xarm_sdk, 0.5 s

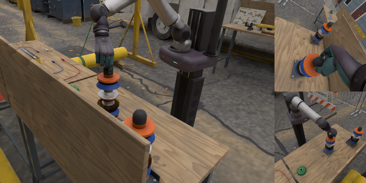R 635 173 288, -1 -1 -100, 25 97 -1, 21, tips 14 20 124, 15 68 125, 7 43 69, -10 40 62, -21 40 56. Base. Camera 1011 939 653, -50 -72 -48, -84 54 6
arm.set_servo_cartesian([635.4, 173.2, 288.4, -179.6, -0.2, 165.7])
arm.set_gripper_position(184)
arm.move_thumb(14.4, 20.0, 124.2)
arm.move_index(14.6, 68.2, 124.8)
arm.move_middle(6.8, 43.2, 68.9)
arm.move_ring(-9.5, 40.0, 61.7)
arm.move_little(-20.8, 39.9, 55.6)
base.move(0.0, 0.0, 0.0)

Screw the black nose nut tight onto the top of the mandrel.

arm.set_servo_cartesian([637.0, 171.4, 287.4, -180.1, 0.2, 105.0])
arm.set_gripper_position(54)
arm.move_thumb(19.1, 58.1, 111.1)
arm.move_index(21.2, 34.7, 110.9)
arm.move_middle(6.8, 43.2, 64.5)
arm.move_ring(-9.5, 40.0, 57.4)
arm.move_little(-20.8, 39.8, 53.3)
base.move(0.0, 0.1, 0.0)
